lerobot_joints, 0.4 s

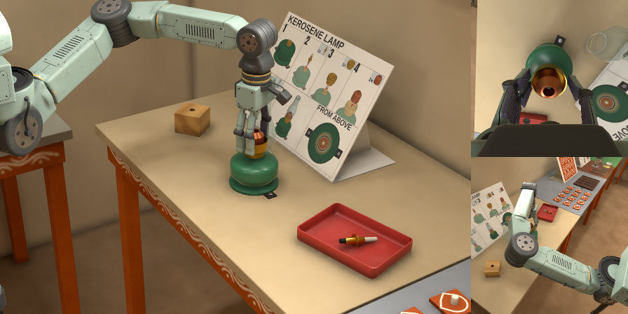R joints -28 111 87 91 69 92 2, 725 -185 112, 0 0 -100, 92 40 0, 67. Torso joints 564. Camera -151 -1477 959, 47 73 -50, 85 -53 1
{"j1.pos": -27.7, "j2.pos": 110.9, "j3.pos": 87.3, "j4.pos": 91.3, "j5.pos": 69.1, "j6.pos": 92.1, "j7.pos": 2.0, "grip.pos": 56, "t1.pos": 564.3}

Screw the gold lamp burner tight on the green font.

{"j1.pos": -27.7, "j2.pos": 109.1, "j3.pos": 85.4, "j4.pos": 91.5, "j5.pos": 70.9, "j6.pos": 93.8, "j7.pos": -18.9, "grip.pos": 56, "t1.pos": 564.2}
